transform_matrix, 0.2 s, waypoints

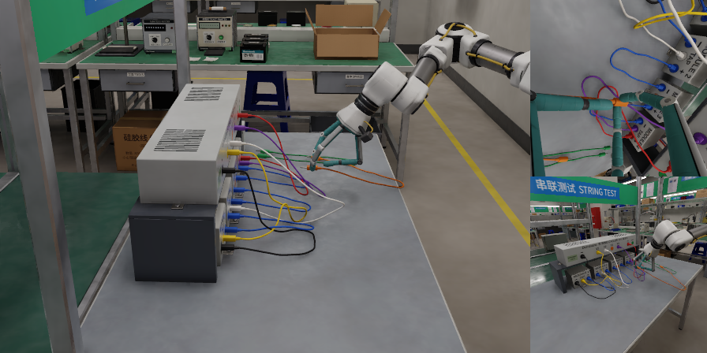R 667 -270 873, 57 -7 -82, 81 -10 57, 12, tips 0 -16 168, 9 2 196, -11 3 197. Base. Camera 736 1152 1460, 4 -92 -40, -100 -4 0
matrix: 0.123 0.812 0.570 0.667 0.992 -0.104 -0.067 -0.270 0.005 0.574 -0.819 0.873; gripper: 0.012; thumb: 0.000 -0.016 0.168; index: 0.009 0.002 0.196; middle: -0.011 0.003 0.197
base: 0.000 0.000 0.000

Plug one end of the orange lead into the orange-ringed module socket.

matrix: 0.028 0.819 0.573 0.724 1.000 -0.026 -0.011 -0.242 0.005 0.573 -0.819 0.853; gripper: 0.000; index: -0.002 0.001 0.192; middle: 0.001 0.001 0.193
